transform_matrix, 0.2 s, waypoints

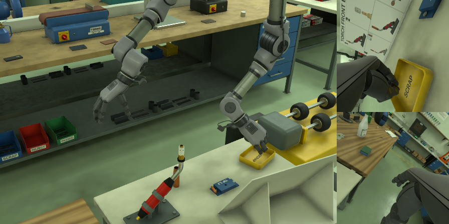R 617 85 984, 0 0 -100, 100 0 0, 96, tips 15 -12 123, 26 105 124, 5 106 125, -16 106 122, -40 102 103. L 90 319 806, -54 0 -84, 0 -100 0, 0, tips 15 -39 124, 21 -56 126, 5 -52 124, -12 -43 56, -28 -40 51. Camera 1009 1249 1685, -41 -77 -49, -88 47 0
right matrix: 0.000 1.000 0.001 0.617 1.000 0.000 -0.001 0.085 -0.001 0.001 -1.000 0.984; gripper: 0.096; thumb: 0.015 -0.012 0.123; index: 0.026 0.105 0.124; middle: 0.005 0.106 0.125; ring: -0.016 0.106 0.122; little: -0.040 0.102 0.103
left matrix: 0.844 -0.001 -0.536 0.090 -0.002 -1.000 -0.001 0.319 -0.536 0.002 -0.844 0.806; gripper: 0.000; thumb: 0.015 -0.039 0.124; index: 0.021 -0.056 0.126; middle: 0.005 -0.052 0.124; ring: -0.012 -0.043 0.056; little: -0.028 -0.040 0.051

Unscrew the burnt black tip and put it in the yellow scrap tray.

right matrix: -0.002 1.000 0.000 0.617 1.000 0.002 0.000 0.086 0.000 0.000 -1.000 0.984
left matrix: 0.849 0.007 -0.528 0.090 0.009 -1.000 0.000 0.319 -0.528 -0.004 -0.849 0.796; thumb: 0.018 -0.051 0.120; index: 0.020 -0.041 0.120; middle: 0.005 -0.051 0.124; ring: -0.012 -0.042 0.056; little: -0.027 -0.040 0.051
